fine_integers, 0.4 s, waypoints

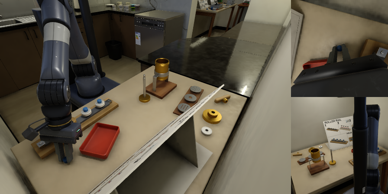R 432 -343 18, 17 -27 -95, -85 -53 -1, 18. Base. Camera 816 -394 482, -50 61 -61, 78 63 -1
43237,-34271,1802,25882,-14333,4285,1789,0,0,0

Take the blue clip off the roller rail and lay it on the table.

43270,-34270,1815,25881,-14325,4275,2889,1,8,0
